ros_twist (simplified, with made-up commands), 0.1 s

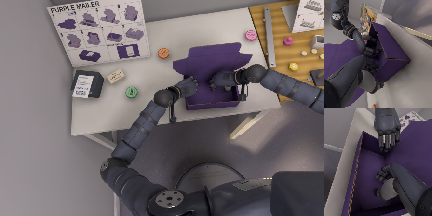R 537 -40 837, 0 1 -100, 46 89 1, 25, tips 11 29 123, 21 70 125, 5 69 125, -13 70 121, -28 73 110. L 554 113 873, 59 -1 -81, -5 100 -5, 28, tips 14 -25 124, 21 -67 125, 4 -69 126, -13 -68 121, -28 -70 109. Base. Camera 137 198 1772, 35 4 -94, -11 -99 -8

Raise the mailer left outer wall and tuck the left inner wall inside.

right_twist: {linear: {x: 0.000, y: 0.000, z: 0.000}, angular: {x: 0.00, y: 0.00, z: 0.00}}
right_gripper: {position: 0.020}
right_thumb: {thumb_x: 0.005, thumb_y: -0.017, thumb_z: 0.010}
right_index: {index_x: 0.000, index_y: 0.000, index_z: 0.000}
right_middle: {middle_x: -0.003, middle_y: -0.001, middle_z: 0.011}
right_ring: {ring_x: 0.000, ring_y: 0.000, ring_z: 0.000}
right_little: {little_x: 0.000, little_y: 0.000, little_z: 0.000}
left_twist: {linear: {x: -0.036, y: 0.002, z: 0.091}, angular: {x: 0.03, y: 0.51, z: 0.27}}
left_gripper: {position: 0.031}
left_thumb: {thumb_x: 0.000, thumb_y: 0.000, thumb_z: 0.000}
left_index: {index_x: 0.000, index_y: 0.000, index_z: 0.000}
left_middle: {middle_x: 0.000, middle_y: 0.000, middle_z: 0.000}
left_ring: {ring_x: 0.000, ring_y: 0.000, ring_z: 0.000}
left_little: {little_x: 0.000, little_y: 0.000, little_z: 0.000}
cmd_vel: {linear: {x: 0.000, y: 0.000}, angular: {z: 0.00}}
